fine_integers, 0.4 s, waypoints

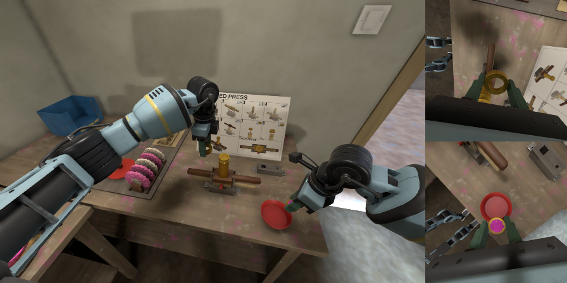R 479 -173 921, 13 22 -97, 86 -51 0, 35. L 603 117 988, 0 -1 -100, 100 -8 0, 48. Base. Camera 177 15 1369, 77 14 -63, 18 -98 0
47860,-17313,92073,-25958,-14844,-3409,3489,60272,11688,98812,22998,21271,-90,4807,0,0,0

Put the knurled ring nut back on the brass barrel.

47845,-17318,92077,-25956,-14843,-3414,2211,58472,6049,103105,19804,24287,-31,3382,2,-3,0
